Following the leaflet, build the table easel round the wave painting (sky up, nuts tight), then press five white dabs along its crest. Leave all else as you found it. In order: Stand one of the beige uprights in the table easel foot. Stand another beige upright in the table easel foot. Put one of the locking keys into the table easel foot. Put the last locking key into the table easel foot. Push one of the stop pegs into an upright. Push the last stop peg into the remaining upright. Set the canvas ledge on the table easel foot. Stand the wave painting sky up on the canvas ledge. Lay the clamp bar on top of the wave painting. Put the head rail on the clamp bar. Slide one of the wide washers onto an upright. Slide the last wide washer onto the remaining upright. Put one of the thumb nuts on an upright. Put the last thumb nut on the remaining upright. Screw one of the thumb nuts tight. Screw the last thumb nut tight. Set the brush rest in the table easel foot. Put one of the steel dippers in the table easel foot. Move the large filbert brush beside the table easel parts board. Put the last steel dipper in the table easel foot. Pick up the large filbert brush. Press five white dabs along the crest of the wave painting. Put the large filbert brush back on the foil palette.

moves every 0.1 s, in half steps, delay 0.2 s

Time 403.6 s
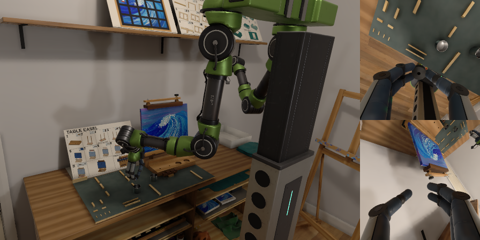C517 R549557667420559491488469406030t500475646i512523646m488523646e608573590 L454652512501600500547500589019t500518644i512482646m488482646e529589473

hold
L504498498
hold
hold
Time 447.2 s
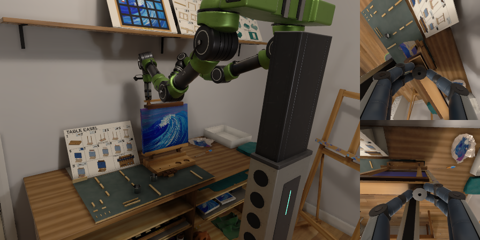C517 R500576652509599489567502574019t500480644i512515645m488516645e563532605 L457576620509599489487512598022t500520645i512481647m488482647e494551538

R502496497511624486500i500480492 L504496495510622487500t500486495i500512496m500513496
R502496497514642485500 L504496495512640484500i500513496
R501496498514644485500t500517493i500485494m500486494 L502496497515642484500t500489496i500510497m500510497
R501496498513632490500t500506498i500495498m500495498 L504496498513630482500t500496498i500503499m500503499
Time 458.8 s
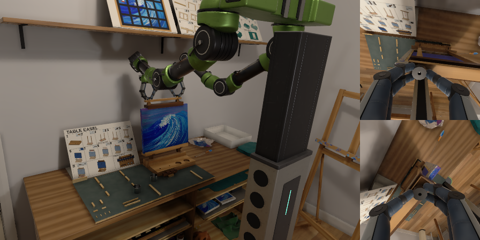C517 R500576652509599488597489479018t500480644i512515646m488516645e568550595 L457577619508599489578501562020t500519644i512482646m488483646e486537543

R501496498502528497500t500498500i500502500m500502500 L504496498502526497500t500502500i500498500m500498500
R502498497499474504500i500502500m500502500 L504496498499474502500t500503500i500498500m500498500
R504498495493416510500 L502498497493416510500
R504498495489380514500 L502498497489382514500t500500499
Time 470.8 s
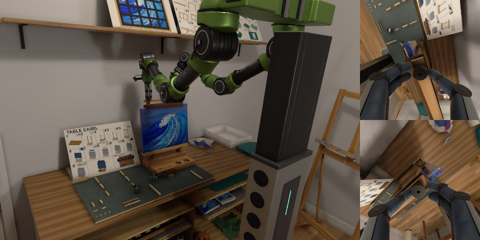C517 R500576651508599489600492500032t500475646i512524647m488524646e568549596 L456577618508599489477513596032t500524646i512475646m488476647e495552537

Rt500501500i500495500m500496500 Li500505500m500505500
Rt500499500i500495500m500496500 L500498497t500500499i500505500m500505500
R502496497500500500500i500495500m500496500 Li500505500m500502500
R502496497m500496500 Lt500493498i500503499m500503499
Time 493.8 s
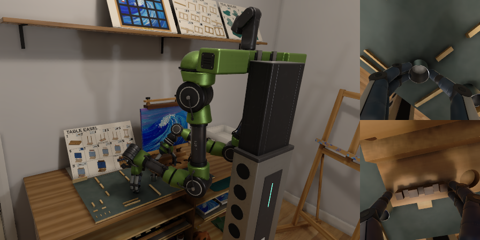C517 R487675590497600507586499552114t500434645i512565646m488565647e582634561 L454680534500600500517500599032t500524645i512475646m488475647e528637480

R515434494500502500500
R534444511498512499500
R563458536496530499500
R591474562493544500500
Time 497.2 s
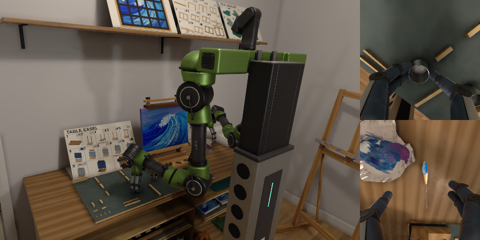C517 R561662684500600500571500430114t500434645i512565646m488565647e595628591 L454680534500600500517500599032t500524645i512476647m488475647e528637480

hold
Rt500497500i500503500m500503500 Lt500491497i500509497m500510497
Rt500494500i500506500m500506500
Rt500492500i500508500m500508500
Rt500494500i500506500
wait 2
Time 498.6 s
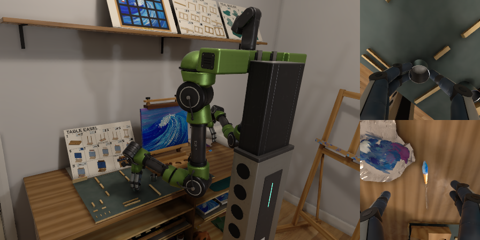C517 R561662684500600500571500430109t500436646i512562647m488562647e595628591 L455672536500600500517500598032t500525645i512476646m488476646e527637480

Rt500511500i500488500m500489500 L579472598498514496500
Rt500511500i500488500m500489500 L591484609500514497500
Rt500511498i500488495m500489497 L595488613502514497500
Rt500511494i500488491m500489493 L598488613502514497500
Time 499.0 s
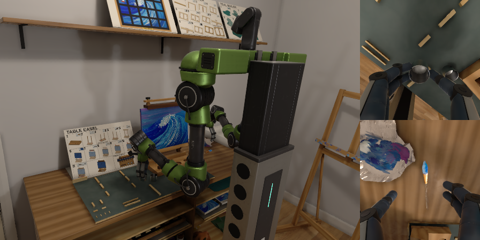C517 R561662684500600500571500430087t500447646i512551647m488551647e595628591 L464666548501600498524502597032t500525645i512476646m488476646e523637480

Rt500512488i500487485m500488487 L598488613502512497500
Rt500512485i500489488m500488486 L598488613502512497500
Rt500511489i500490492m500489490 L598490613504512498500
Rt500511494i500490497m500490495 L598492613504512498500
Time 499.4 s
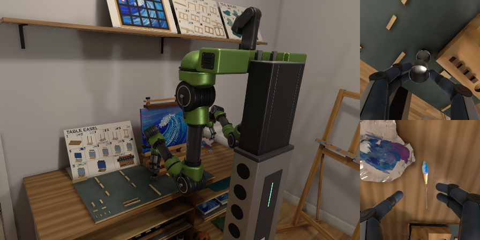C517 R561662684500600500571500430056t500462638i512534635m488536638e595628591 L480664567502600498531502595032t500525645i512476646m488476646e518637484

Rt500510498i500488499m500490499 L599494611504512498500
Rt500511500i500495500m500493500 L598494613504510498500
Rt500505500i500495500m500495500 L597496614503510500500
Rt500505500i500497500m500495500 L596500616503510500500
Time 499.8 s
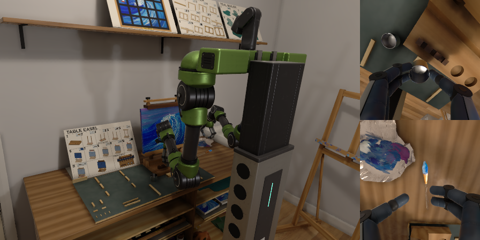C517 R561662684500600500571500430031t500475629i512522630m488524630e595628591 L497663586502600498538501593032t500525645i512476646m488476646e515637495

Rt500501499m500498500 L593504616504510501500
Rt500502500m500498500 L590512614503510502500
Rt500502499i500499500 L581520605502510504500
Rt500500501i500500501 L557534574
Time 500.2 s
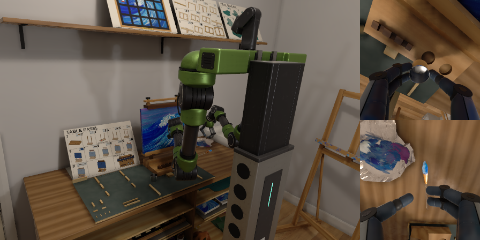C517 R561662684500600500571500430021t500480629i512518630m488519630e595628591 L513663605501600499543500590032t500525645i512476646m488476646e515634510

Rt500500501 L531544543502504501500
L509538514
hold
Rt500500499i500500499
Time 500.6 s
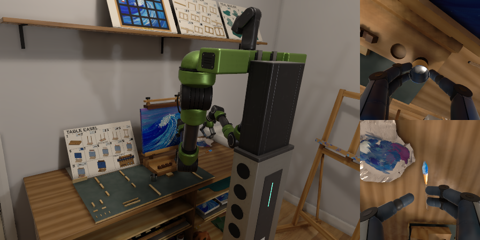C517 R562662684500600500571500430021t500480630i512518631m488518630e595628591 L522670618500600499547501588032t500525645i512476646m488476646e517632518

hold
hold
hold
hold
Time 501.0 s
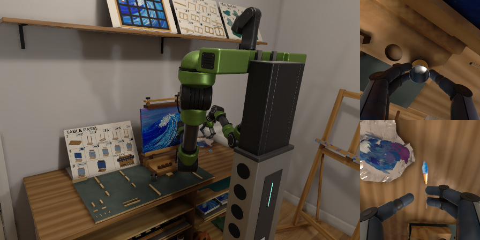C517 R561662684500600500571500430020t500481629i512518630m488518630e595628591 L522671618500600500547500588032t500525645i512476646m488476646e517632517

hold
L498498496
R500496497
hold
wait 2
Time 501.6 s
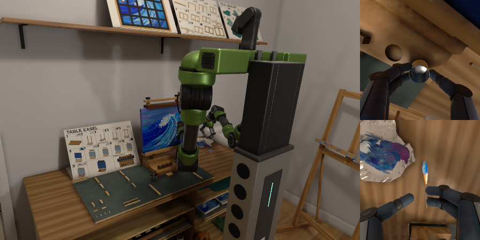C517 R561662684500600500571500430021t500481629i512518630m488518630e595628591 L522671618500600500547500588032t500525645i512476646m488476646e517632517

hold
L501502496502500501500
L502506494500500503500
L502510494
L502512497500500503500
L501512498
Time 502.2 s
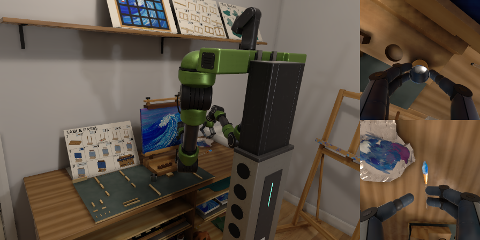C517 R561662684500600500571500430021t500481629i512518630m488518630e595628591 L522672617499600500547501588032t500525645i512476646m488476646e517632516

L501514498
L500512497
L500512497
hold
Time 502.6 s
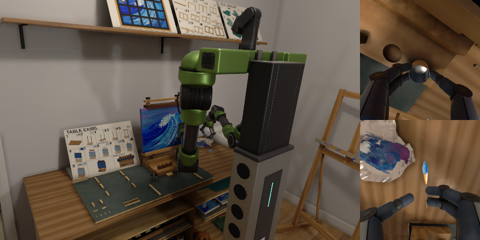C517 R561662684500600500571500430021t500481629i512518630m488518630e595628591 L522674617498600500547501588032t500525645i512476646m488476646e517632516

hold
hold
R491524481
R483550465
R479572452
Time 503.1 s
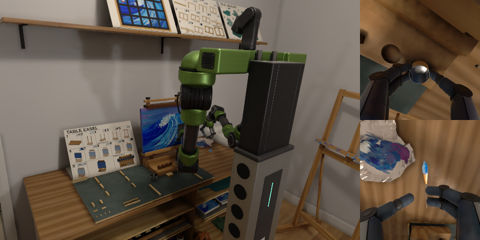C517 R561662684500600500571500430021t500481629i512518630m488518630e595628590 L522675617498600500547501588032t500525645i512476646m488476646e517632516

R476576448
R478578449
R477578451502500501500
R481576456
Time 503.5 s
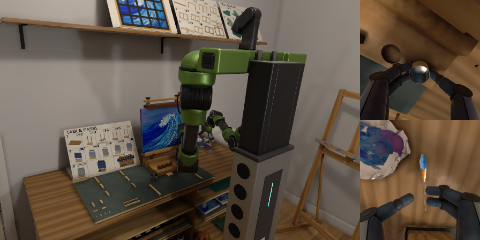C517 R558675676500600500571499430021t500481629i512518630m488518630e596632582 L522675617498600500547501588032t500525645i512476646m488476646e517632516

R483572462
R489564474
R495550486
R499532494
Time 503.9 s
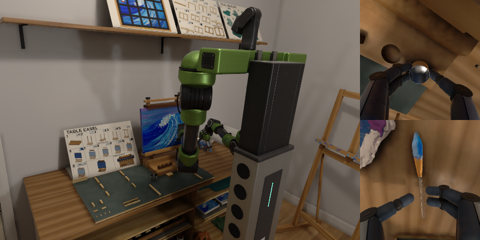C517 R555686670500600500571500430021t500481629i512518630m488518630e597634576 L522675617498600500547501588032t500525645i512476646m488476646e517632516

hold
hold
Rt500503501i500496500m500496500
Rt500504501m500495500
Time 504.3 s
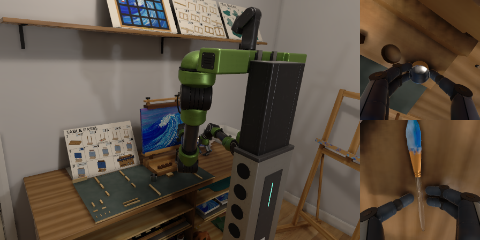C517 R554691669500600500571500430020t500481628i512518630m488518630e597634575 L522675617498600500547501588032t500525645i512476646m488476646e517632516

Ri500495500
Rt500504501i500495500m500495500
Rt500504500i500495500m500495500
Rt500504500i500495500m500495500
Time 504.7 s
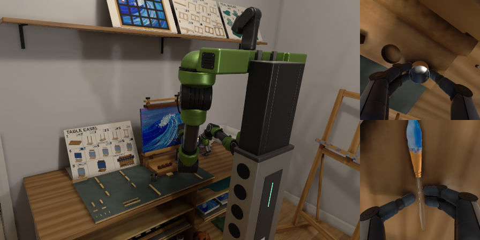C517 R554691669500600501571501430012t500485629i512514630m488514630e597634575 L522675617498600500547501588032t500525645i512476646m488476646e517632516

Rt500499500i500500501m500498500
Rt500504498i500497498m500497498
Rt500509495i500494496m500494496
Rt500513492i500490494m500491494
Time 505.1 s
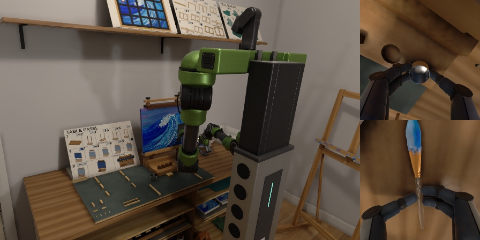C517 R554691669500600501571501430008t500486629i512511631m488511631e597634575 L522675617498600500547501588032t500525645i512476646m488476646e517632516

Ri500491495
Ri500491495m500491495
Rt500510494
Rt500508496i500491495m500491495
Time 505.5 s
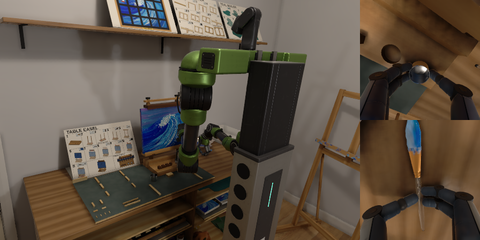C517 R554691669500600500571501430003t500490626i512510629m488510630e597634575 L522675617498600500547501588032t500525645i512476646m488476646e517632516

hold
hold
R501480496
R500462487 Lt500493499i500506499m500507498
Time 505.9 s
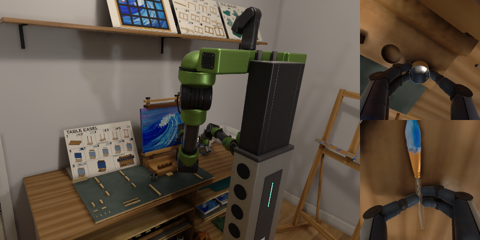C517 R554691669500600500571501430002t500490626i512510629m488510629e597634575 L522675617498600500547501588032t500525645i512476646m488476646e517632516

R501456456499498502500 Lt500498500i500502500m500502500
R499464417496496502500 Lt500501500i500499500m500499500
R500480383495494504500 Lt500502500i500498500m500498500
R500488366495494504500 L500496497t500503500i500497500m500497500
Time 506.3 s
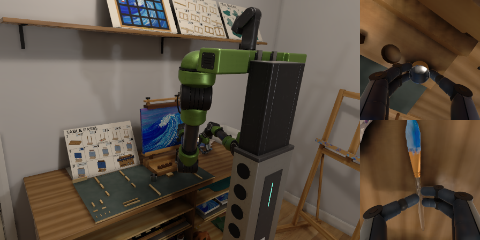C517 R554686666499600500572501430002t500490626i512510630m488510630e598635571 L522675617498600500547501588033t500526645i512476646m488476646e517632516

R502494360495492504500 L500474497t500504500i500496500m500496500
R502496357495492504500 L496450495t500505500i500495500m500495500
R502496357494492505500 L481434481501490498500
R502498360494492505500 L461438461502480497500i500497500
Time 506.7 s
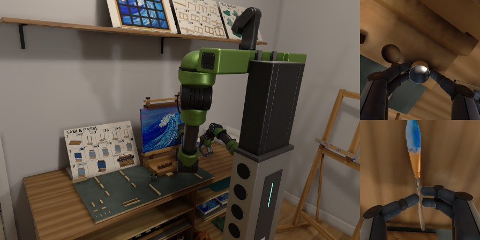C517 R554684644497600498574500433002t500490626i512510630m488510630e605637553 L522673617498600500547501588040t500529645i512472646m488472646e517632516

R501502374494494505500 L433458433501468496500
R500510396495494504500 L411478409500464497500
R498522432 L397494394500460497500
R499532464t500506498i500493496m500493496 L393500386500460500500
